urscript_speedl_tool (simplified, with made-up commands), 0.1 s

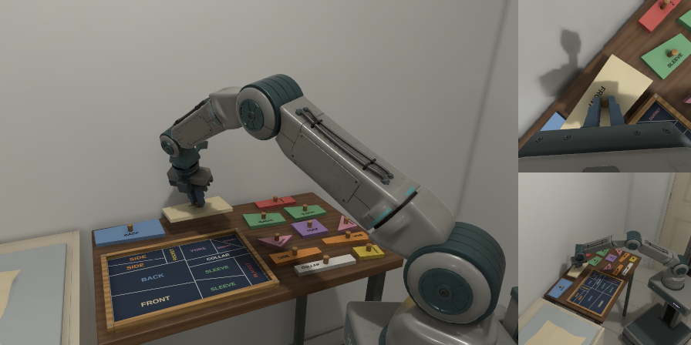R -167 470 975, 13 93 36, 94 0 -34, 14. Base. Camera 554, 1 36 93, 100 -2 0

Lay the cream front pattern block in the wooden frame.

speedl(in_tool([-0.142, -0.003, -0.066, 0.51, 0.04, -1.38]), a=5)
rq_move(255)
set_base([0.000, 0.000, 0.00])
